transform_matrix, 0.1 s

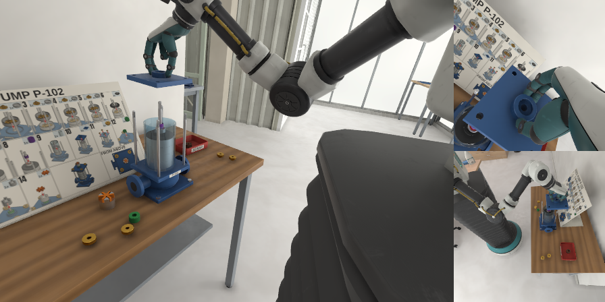R 529 -440 333, 1 0 -100, 96 -26 0, 35, tips 16 25 124, 23 76 125, 6 73 124, -10 43 56, -22 42 51. Base. Camera 211 210 435, 16 -90 -42, -97 -22 10
matrix: 0.262 0.965 0.005 0.529 0.965 -0.262 0.003 -0.440 0.004 0.004 -1.000 0.333; gripper: 0.035; thumb: 0.016 0.025 0.124; index: 0.023 0.076 0.125; middle: 0.006 0.073 0.124; ring: -0.010 0.043 0.056; little: -0.022 0.042 0.051
base: 0.000 0.000 0.000

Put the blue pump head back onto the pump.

matrix: 0.261 0.965 0.002 0.515 0.965 -0.261 0.006 -0.407 0.006 0.001 -1.000 0.325; gripper: 0.020; thumb: 0.019 0.055 0.112; index: 0.021 0.058 0.121; middle: 0.005 0.058 0.120; ring: -0.011 0.043 0.056
